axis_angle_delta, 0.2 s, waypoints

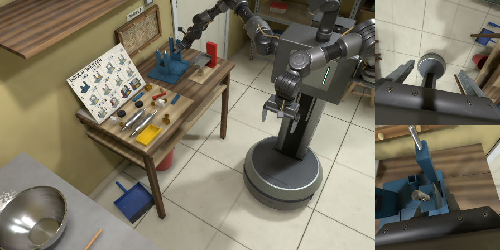R 13 -880 95, 8 -64 -77, -99 -12 0, 35. L 527 7 328, 0 0 -100, 0 -100 0, 110. Base. Camera 1380 197 1213, -54 -41 -73, -56 83 -5

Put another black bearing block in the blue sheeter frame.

right position: 0.0 0.0 -0.1; rotation: 0.95 -0.01 0.30 0.1; gripper: 3.7
left position: 0.0 0.0 0.0
base: 0.0 0.0 0.0
